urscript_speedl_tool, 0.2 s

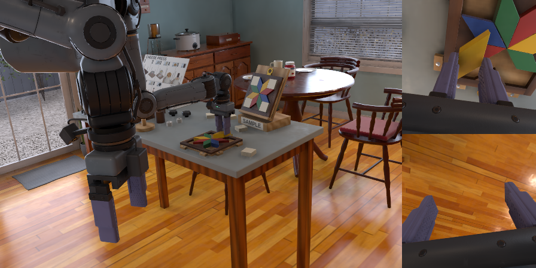R -144 327 549, 0 100 0, 28 0 96, 94. L 58 539 1535, 1 100 0, -71 1 71, 30. Base. Camera 607, -2 34 94, 100 7 0

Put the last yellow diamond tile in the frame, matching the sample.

speedl(in_tool([0.000, 0.000, 0.000, 0.00, 0.00, 0.00]), a=5) # right
rq_move(0) # right
speedl(in_tool([-0.093, 0.123, 0.023, 0.02, 0.03, 0.06]), a=5) # left
rq_move(255) # left
set_base([0.000, 0.000, 0.00])
